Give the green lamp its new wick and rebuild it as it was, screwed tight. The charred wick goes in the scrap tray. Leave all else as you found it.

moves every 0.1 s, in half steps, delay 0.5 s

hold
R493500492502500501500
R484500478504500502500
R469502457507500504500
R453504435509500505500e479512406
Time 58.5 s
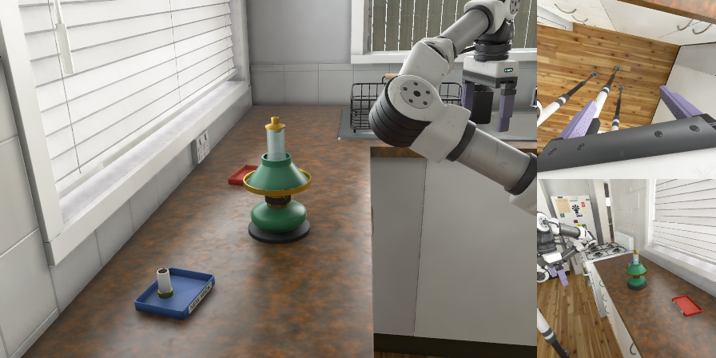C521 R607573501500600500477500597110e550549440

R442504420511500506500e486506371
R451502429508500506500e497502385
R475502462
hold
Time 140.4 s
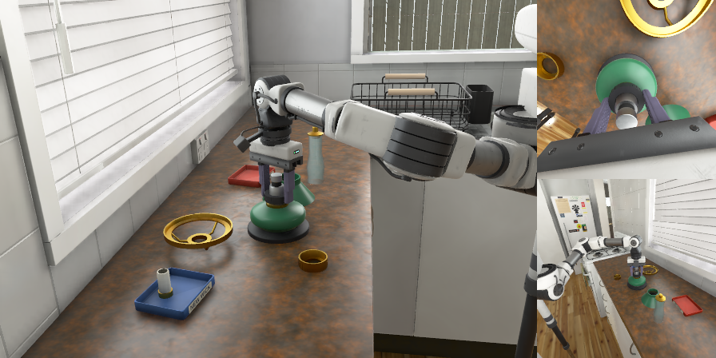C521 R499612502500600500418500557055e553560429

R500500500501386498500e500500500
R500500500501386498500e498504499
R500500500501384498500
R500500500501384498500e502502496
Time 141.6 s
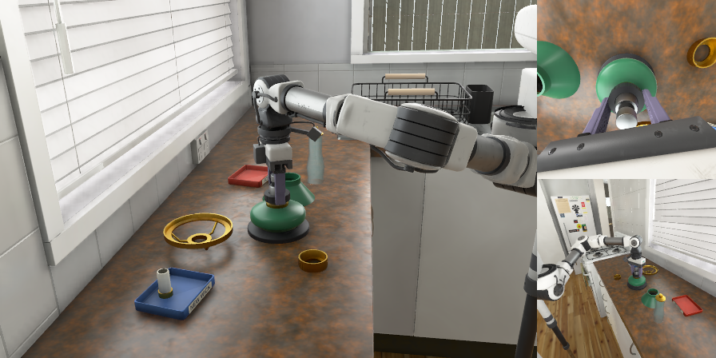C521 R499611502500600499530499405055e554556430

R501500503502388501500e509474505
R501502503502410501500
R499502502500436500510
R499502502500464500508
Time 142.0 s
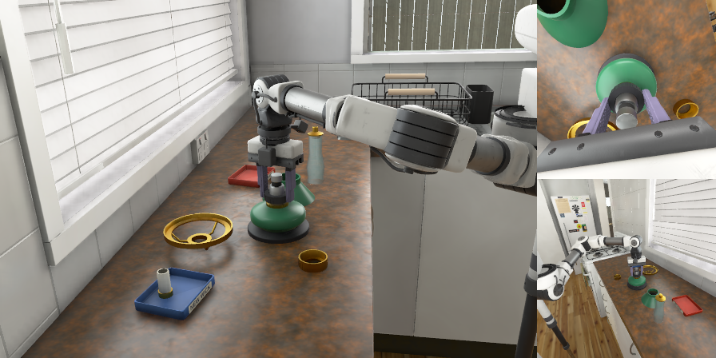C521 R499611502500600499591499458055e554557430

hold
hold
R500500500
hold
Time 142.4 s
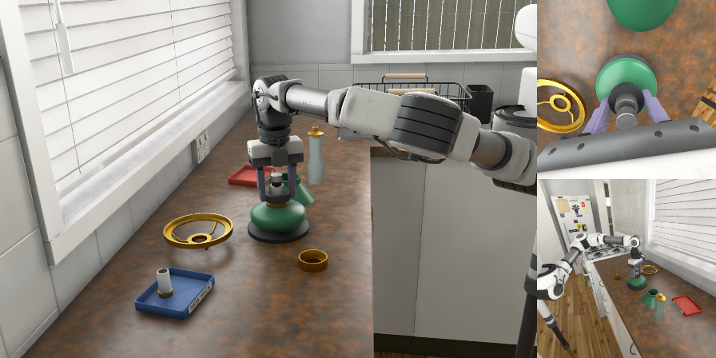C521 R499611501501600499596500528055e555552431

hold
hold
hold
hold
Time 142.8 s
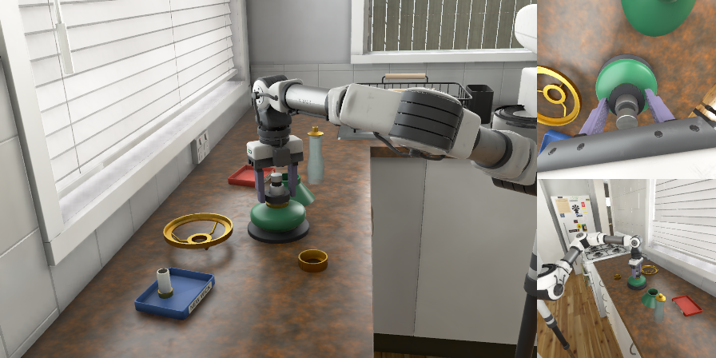C521 R499612502501600499593500538063e555551431

R500500500500522500500
R500500500500548500500
R500500500500578500500
R500500500502600501500
R500500500502612501500
R501500498500614500500
R500500500499614502500
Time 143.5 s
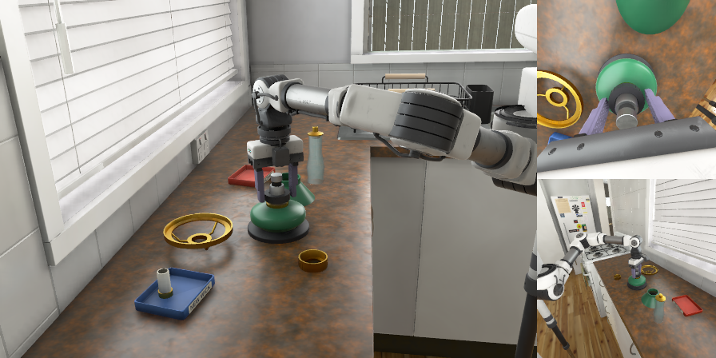C521 R499611502500600499596500528063e555551431

R500500500499614502500e488536496
R500500500500614500500
R498500499500614500500
R498500499500614500500
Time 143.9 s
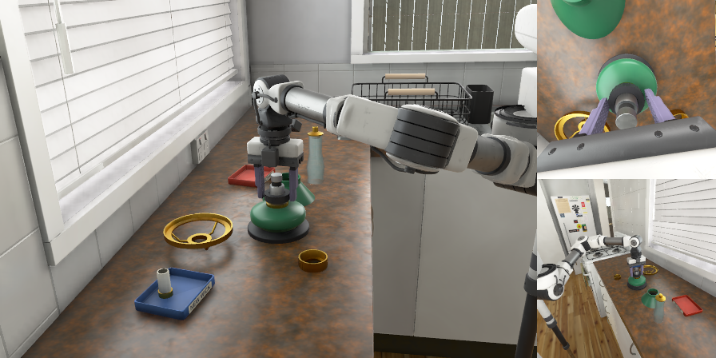C521 R499611502500600500591500457063e554557430

R500500500500614500500
R500500500500614500500
R500500500500614500500e500500500
R500500500500614500500e503492499
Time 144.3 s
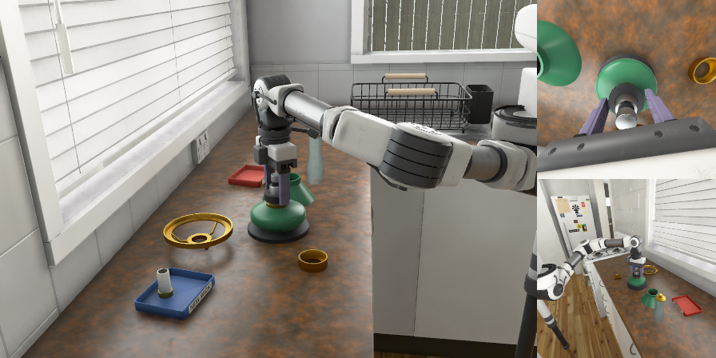C521 R499611502500600500530499405063e552564429

R500500500500614500500
R500502500500614500500e501502498
R500502500500614500500e505488498
R500498500500614500500
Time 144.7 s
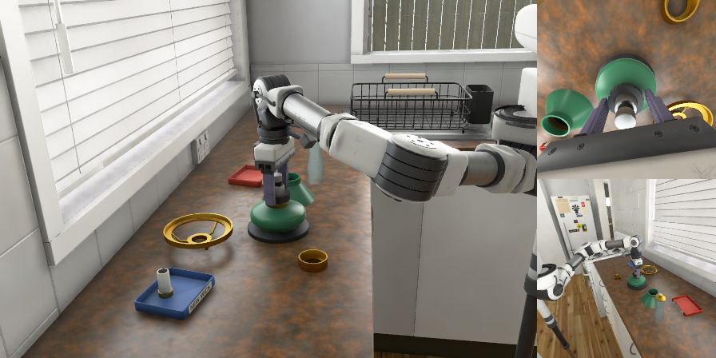C521 R499611502500600499450500413063e550569429

R500498500500614500500
R500500500500614500500e501500498
R500502500500614500500e504492497
R500500500500614500500
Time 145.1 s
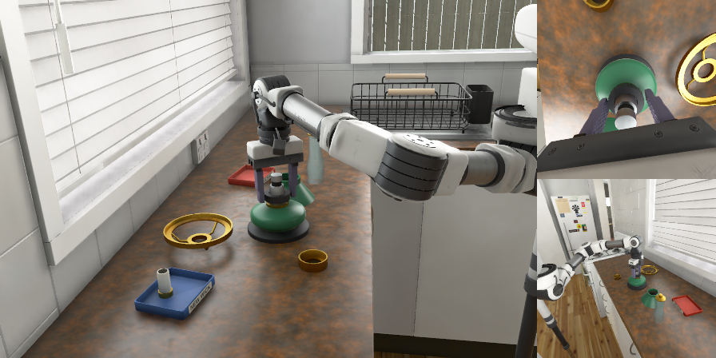C521 R499612502500600499403500477063e550568429

R500500500500614500500e498510499
R500500500500614500500e503494499
R500500500500614500500
R500500500500616500500e497508501
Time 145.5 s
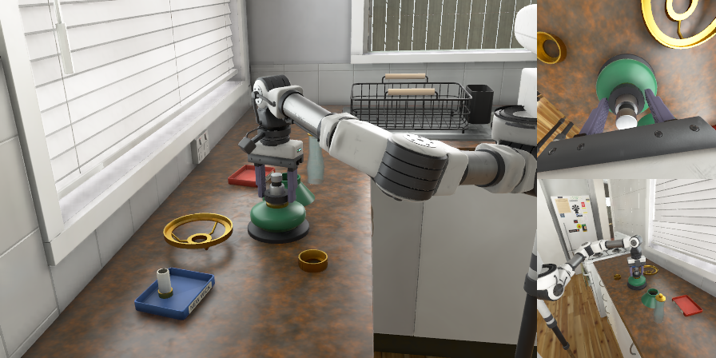C521 R499611502500600499417501556063e550568429

R500500500500612500500
R500500500500590500500
R500500500500564500500
R500500500500536500500
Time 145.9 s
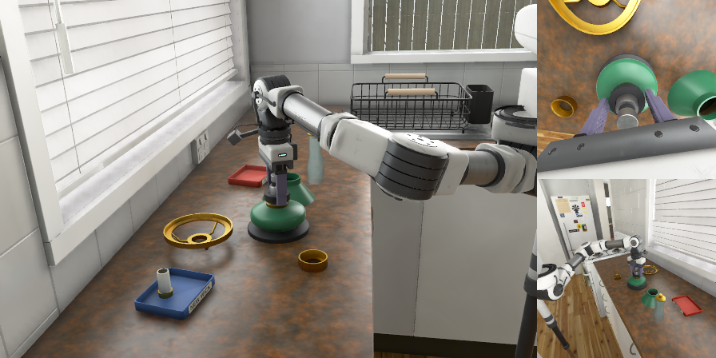C521 R499611502500600499485501599063e550568429

hold
hold
R500500500500498500479
hold
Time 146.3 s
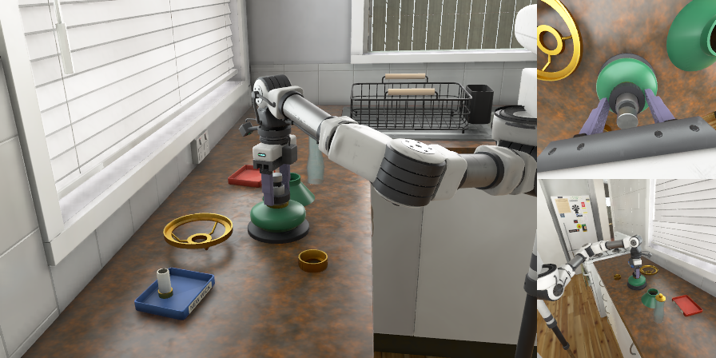C521 R499611502500600499554500584063e550570429

R500500500500500500500
hold
hold
hold
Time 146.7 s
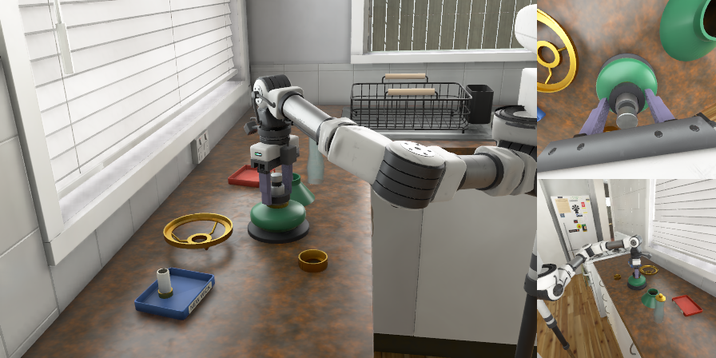C521 R499611502500600499562500578063e549571429

hold
hold
R499500497
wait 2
R499500497500478500500
R499500497500452500500
R499500497500420500500
R499500497500398500500
R499500497500386500500
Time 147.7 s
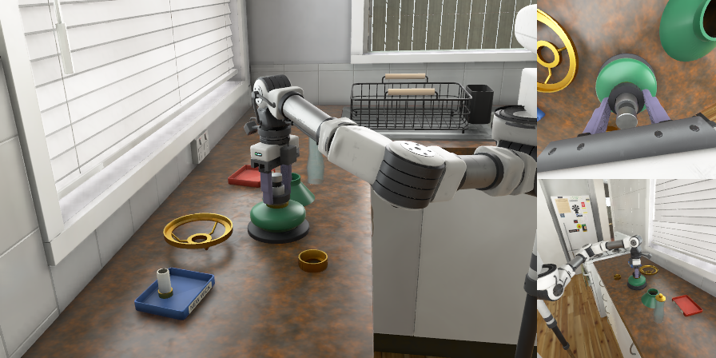C521 R499611502500600500562500578055e549571429

R499500497500384500500
R499500497500384500500
R499500497500384500500
R499500497500384500500
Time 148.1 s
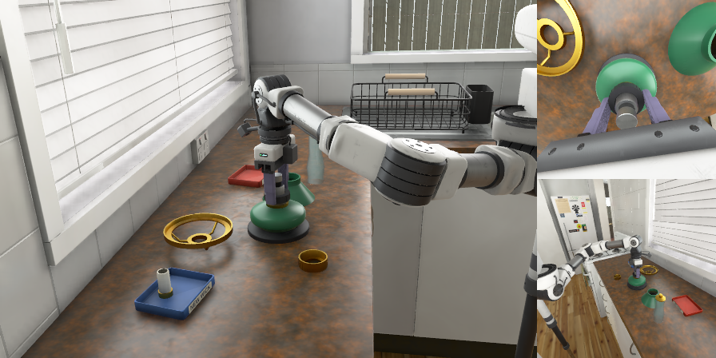C521 R499611502500600500535500594055e550570429

R499500497500382500500
R499500497501382498500
R499500497501384498500
R499500497501384498500e502492501
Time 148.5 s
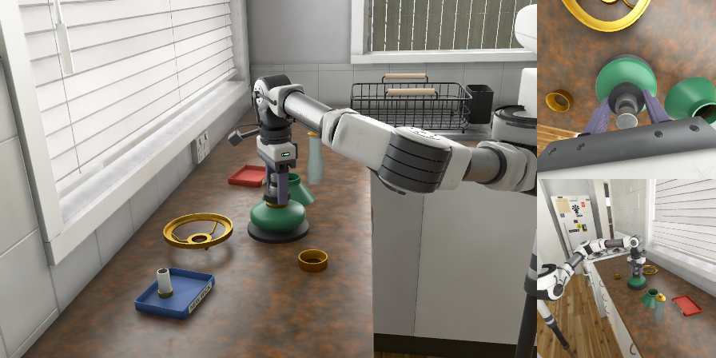C521 R499611502500600500456500590055e551565429

R501500498501384498500e500500500
R501500498501384498500e502496501
R501500498501382498500e498506499
R501500498501382498500
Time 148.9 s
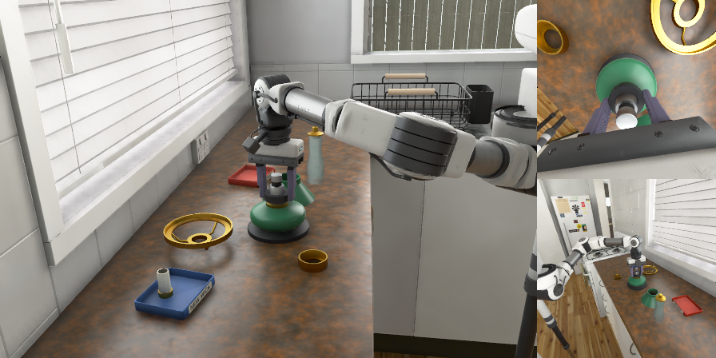C521 R499611502500600499404500528055e553559429

R501500498501384498500e501502498
R501500498501384498500e499506497
R501500498500384500500e501502498
R501500498502384501500e499506497
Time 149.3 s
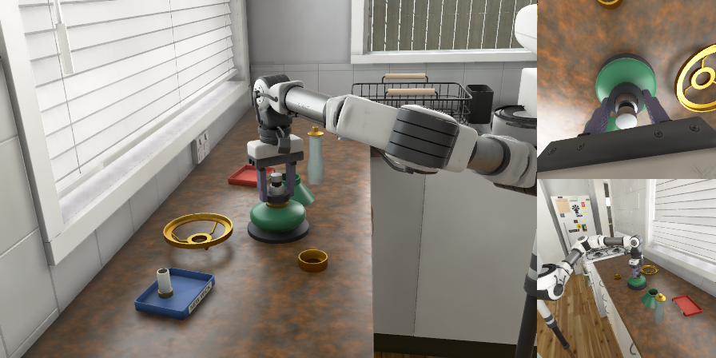C521 R499611502500600499414499448055e554557430

R501500498502386501500
R500500500502386501500e502500496
R500500500502386501500e499506497
R500500500502384501500
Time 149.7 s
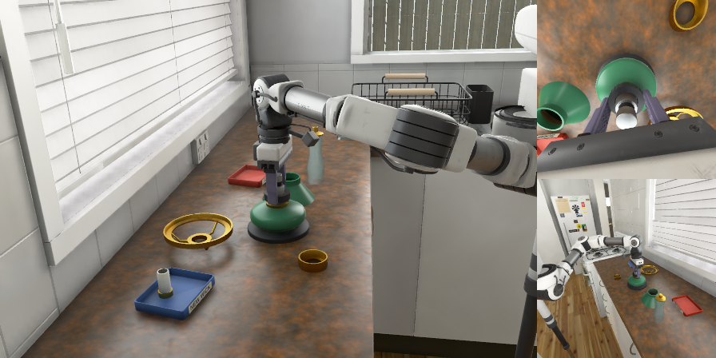C521 R499611502500600499481499402055e554557430

R500500500500384500500e499504497
R500500500500386500500e499506497
R500500500500390500500
R500500500500408500500
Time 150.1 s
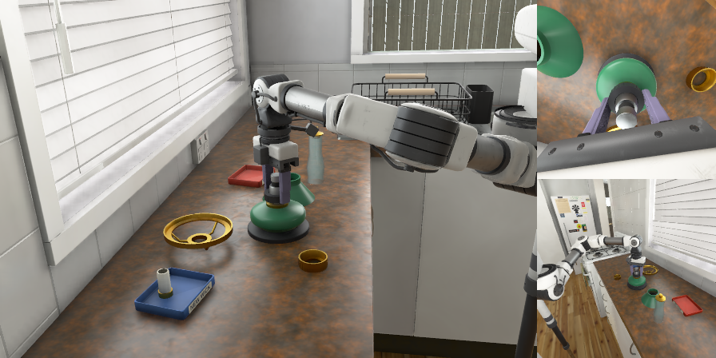C521 R499611502500600499560499420055e554557430

R500500500500434500510
R500500500500464500508
hold
hold
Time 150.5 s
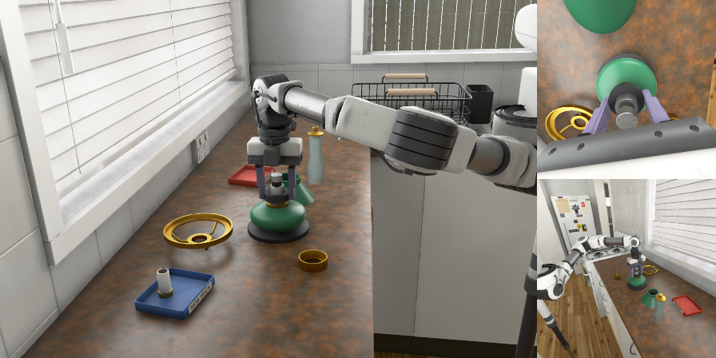C521 R499611502501600499599499490055e553557430

hold
hold
hold
hold
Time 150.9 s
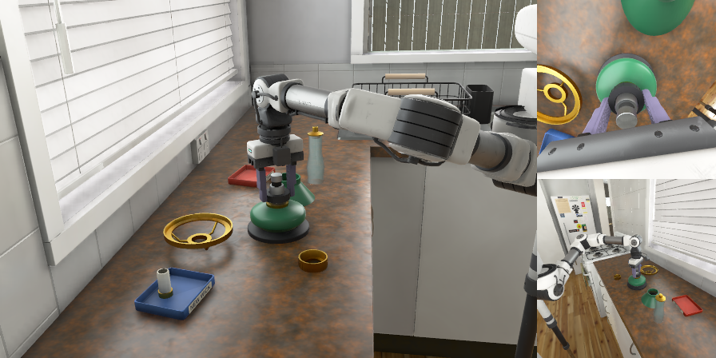C521 R499611501500600499592500539059e555553431

R500500500500522500500
R500500500500548500500
R500500500500578500500
R500500500500598500500
R500500500502608501500e489536492
R500500500502612501500
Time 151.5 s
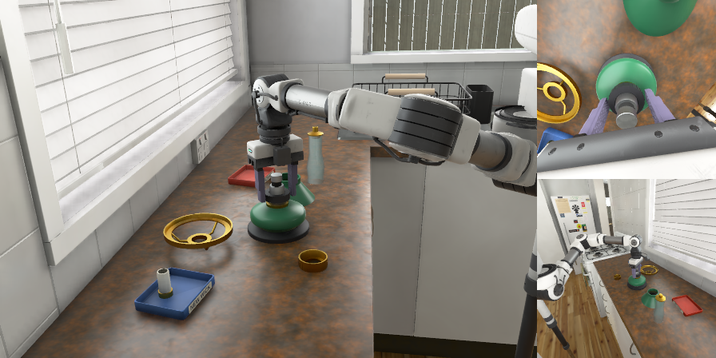C521 R499611501500600499592500540063e555553431

R500500500499612502500
R500500500499612502500
R500500500500612500500
R498500499500612500500
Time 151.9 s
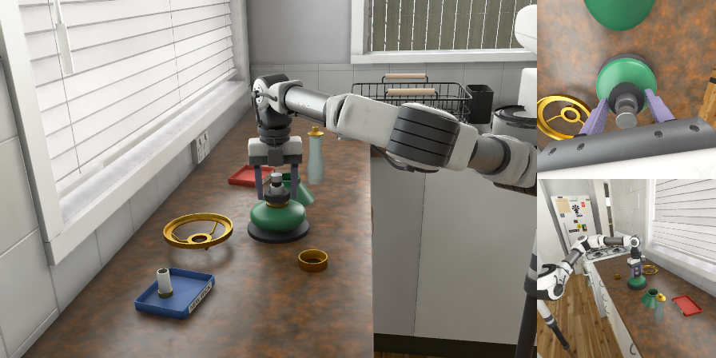C521 R499611502501600499599499490063e554557430

R498500499500612500500
R500500500500612500500
R500500500500610500500e503496499
R500502500500610500500
